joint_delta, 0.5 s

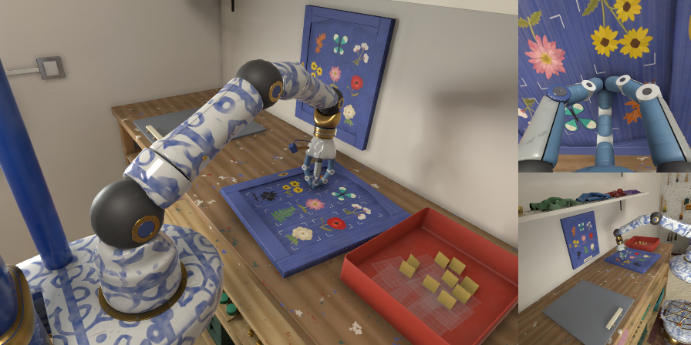R joints -11 58 3 59 -6 73 -24, 621 110 30, -13 -9 -99, 76 62 -16, 5, tips 0 -11 147, 10 3 146, -8 6 146. Torso joints 493. Base. Camera -29 -462 593, 51 68 -53, 81 -59 3

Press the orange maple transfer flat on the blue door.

R503518499470499511495507t500500500i499508502m494503503 B500500500
